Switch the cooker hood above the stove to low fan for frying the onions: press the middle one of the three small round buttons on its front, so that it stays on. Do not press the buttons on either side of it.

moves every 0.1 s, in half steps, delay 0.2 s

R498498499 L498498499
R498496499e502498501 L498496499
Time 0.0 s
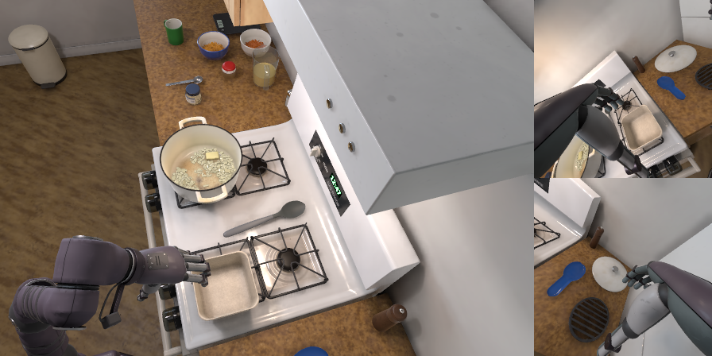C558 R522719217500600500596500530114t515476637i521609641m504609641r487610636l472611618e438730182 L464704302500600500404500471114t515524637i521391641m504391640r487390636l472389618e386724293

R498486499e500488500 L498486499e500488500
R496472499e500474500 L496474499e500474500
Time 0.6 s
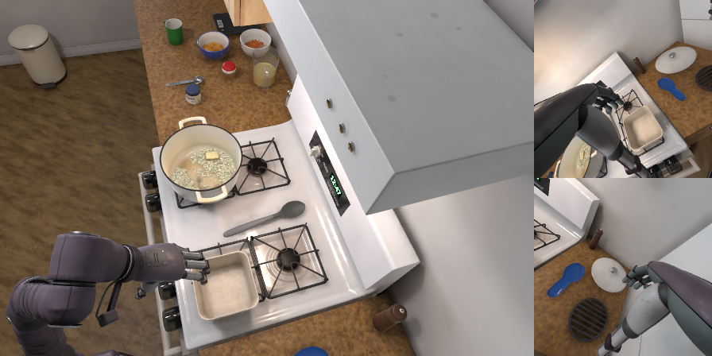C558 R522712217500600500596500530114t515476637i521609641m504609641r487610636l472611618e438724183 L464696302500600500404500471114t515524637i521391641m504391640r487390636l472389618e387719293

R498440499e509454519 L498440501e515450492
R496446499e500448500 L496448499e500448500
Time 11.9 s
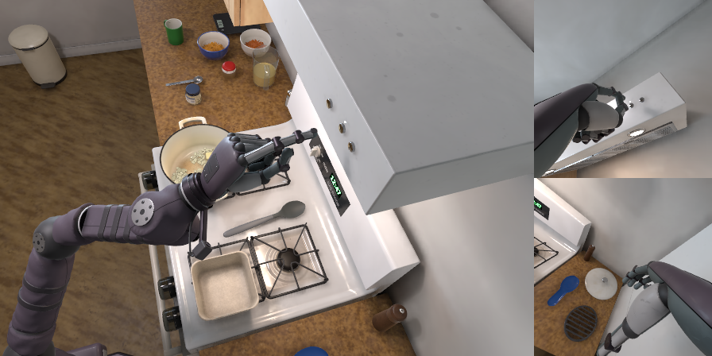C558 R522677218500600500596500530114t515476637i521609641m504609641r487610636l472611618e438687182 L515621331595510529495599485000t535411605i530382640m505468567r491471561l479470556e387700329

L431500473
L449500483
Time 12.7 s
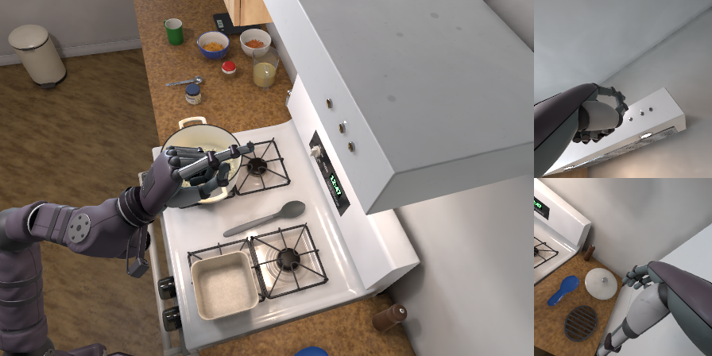C558 R522677218500600500596500530114t515476637i521609641m504609641r487610636l472611618e438687182 L498622324595510529494599485000t535411605i530382640m505468567r491471561l479470556e374700330

L496498499
hold
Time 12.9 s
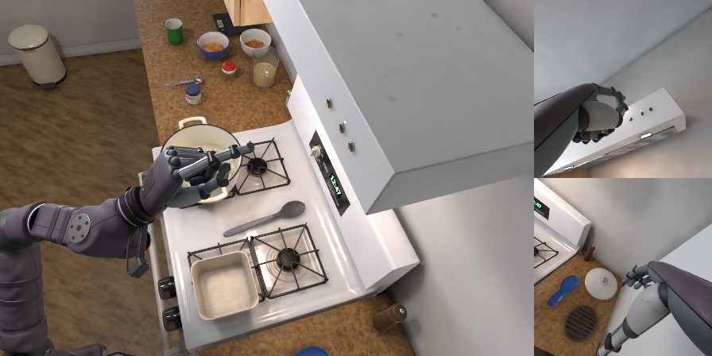C558 R522677218500600500596500530114t515476637i521609641m504609641r487610636l472611618e438687182 L498622324595510529494599485000t535411605i530382640m505468567r491471561l479470556e374699330

hold
hold
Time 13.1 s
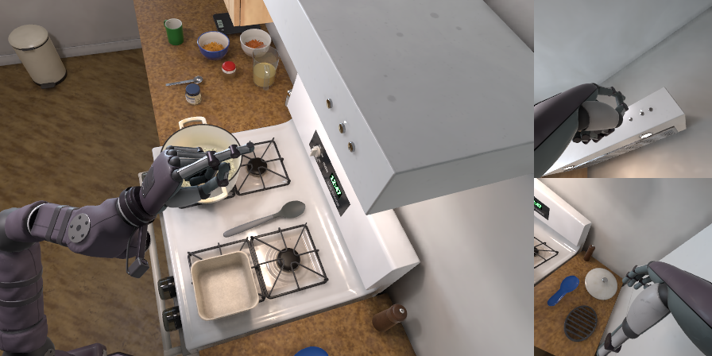C558 R522677218500600500596500530114t515476637i521609641m504609641r487610636l472611618e438687182 L497622324595510529494599485000t535411605i530382640m505468567r491471561l479470556e374700330

hold
hold
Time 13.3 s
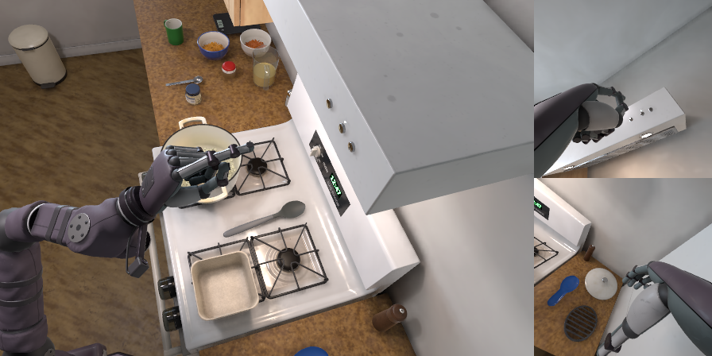C558 R522677218500600500596500530114t515476637i521609641m504609641r487610636l472611618e438687182 L497622324595510529494599485000t535411605i530382640m505468567r491471561l479470556e374700330

done
